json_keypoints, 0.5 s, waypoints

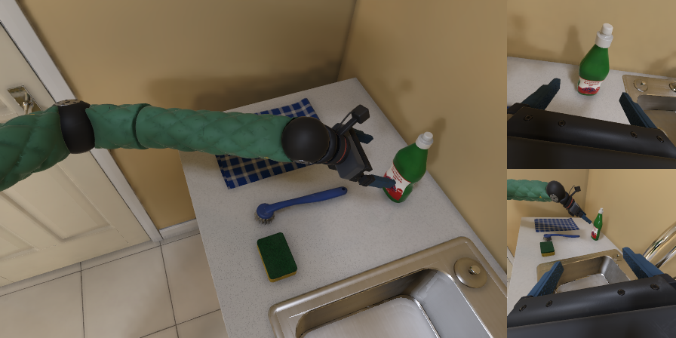R 791 -84 251, 47 83 -28, 85 -35 39, 110. L 989 345 158, 83 -11 -54, -13 -99 0, 110. Camera 607 24 758, 17 54 -83, 95 -32 -2
{"right": {"points": [734.4, -184.6, 284.3, 736.0, -61.7, 225.1, 846.6, -107.3, 276.0]}, "left": {"points": [889.2, 358.3, 223.1, 980.4, 280.7, 157.7, 997.6, 409.6, 158.1]}}

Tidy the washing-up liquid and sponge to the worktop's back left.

{"right": {"points": [736.3, -185.2, 282.3, 737.9, -62.3, 223.1, 848.5, -107.9, 274.0]}, "left": {"points": [965.0, 349.5, 182.9, 1055.8, 270.9, 118.1, 1073.9, 399.6, 117.7]}}
